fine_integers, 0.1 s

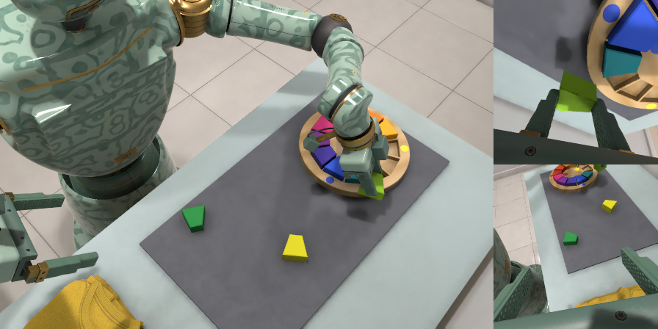R 444 -187 1012, 8 77 -63, 100 -6 5, 110. L 629 315 860, 39 22 -90, -50 87 0, 43. Base. Camera 825 -171 1600, -43 36 -83, 64 77 0
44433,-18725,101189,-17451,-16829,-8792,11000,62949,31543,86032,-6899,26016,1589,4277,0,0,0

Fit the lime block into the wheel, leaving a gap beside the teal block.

44432,-18739,101189,-17450,-16834,-8798,11000,62568,32906,86096,-8991,25478,2118,3477,0,3,2
